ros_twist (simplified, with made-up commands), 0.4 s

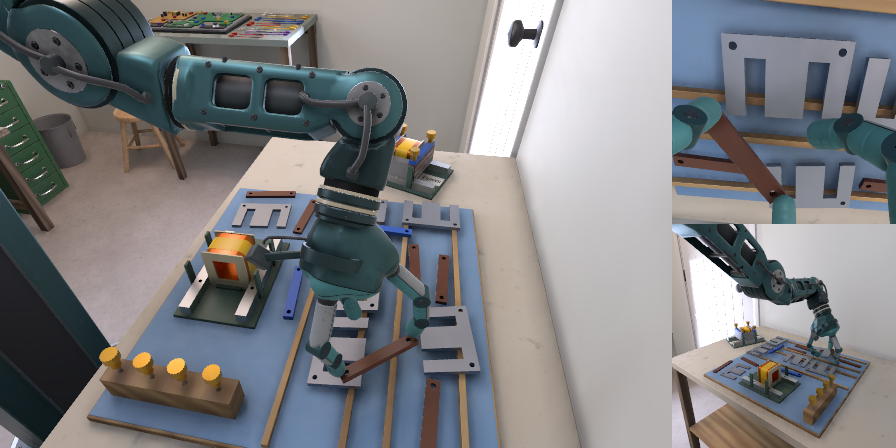R 617 -19 71, 17 0 -99, 36 93 6, 74, tips 0 -55 152, 23 13 148, -48 27 153. Base. Camera 665 -288 455, -21 74 -64, 97 25 -3

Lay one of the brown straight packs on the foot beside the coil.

twist: {linear: {x: -0.010, y: -0.027, z: 0.003}, angular: {x: 0.30, y: -0.24, z: -1.60}}
gripper: {position: 0.059}
thumb: {thumb_x: 0.000, thumb_y: 0.000, thumb_z: 0.000}
index: {index_x: 0.005, index_y: 0.001, index_z: 0.001}
middle: {middle_x: 0.000, middle_y: 0.000, middle_z: 0.000}
cmd_vel: {linear: {x: 0.000, y: 0.000}, angular: {z: 0.000}}
